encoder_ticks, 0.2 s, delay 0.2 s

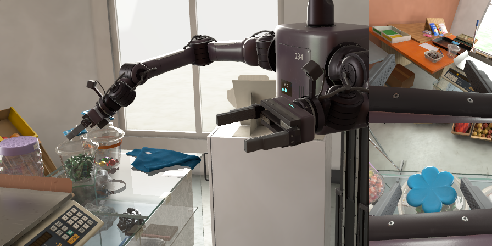R joints 84 67 -91 89 -41 -41 -56, 670 -469 167, 71 -40 -59, -49 -87 0, 94. L joints -1 34 52 126 -61 -21 -108, 514 447 376, 100 -2 -7, -2 -99 13, 110. Torso joints 847. Base. Camera 883 1260 638, -31 -91 -26, -94 34 -6
3004,2815,1007,3062,1586,1585,1410,94,2037,2433,2637,3481,1354,1805,822,110,847,0,0,2048

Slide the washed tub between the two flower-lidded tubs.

3003,2815,1007,3063,1587,1585,1411,67,2037,2433,2637,3482,1354,1805,822,110,847,0,0,2048
